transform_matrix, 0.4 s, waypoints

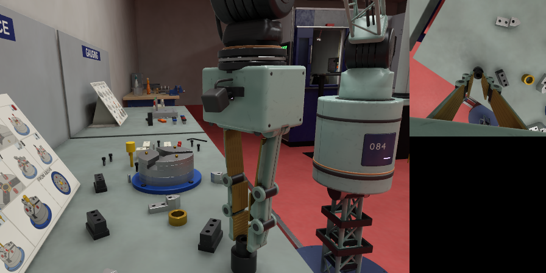R 608 -634 76, 0 0 -100, -87 -49 0, 25. Camera 977 -755 307, -96 15 -22, 15 99 -1
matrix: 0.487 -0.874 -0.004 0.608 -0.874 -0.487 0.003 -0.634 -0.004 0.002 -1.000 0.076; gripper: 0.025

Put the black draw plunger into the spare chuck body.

matrix: 0.487 -0.874 0.003 0.480 -0.874 -0.487 0.002 -0.671 0.000 -0.004 -1.000 0.142; gripper: 0.016
